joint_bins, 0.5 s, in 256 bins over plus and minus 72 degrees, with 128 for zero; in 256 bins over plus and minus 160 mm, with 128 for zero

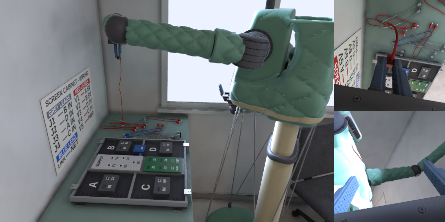R joints -45 28 -11 131 -8 77 58, 245 -189 1178, 20 47 86, 98 -15 -14, 110. L joints 99 26 -96 80 97 -95 -14, 893 90 1351, -4 10 -99, -92 -39 0, 11. Torso joints 935. Base. Camera -108 1272 1664, 44 -80 -41, -88 -48 1

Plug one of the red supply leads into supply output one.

128 128 128 128 128 128 128 255 130 119 129 118 130 125 127 0 129 128 128 128
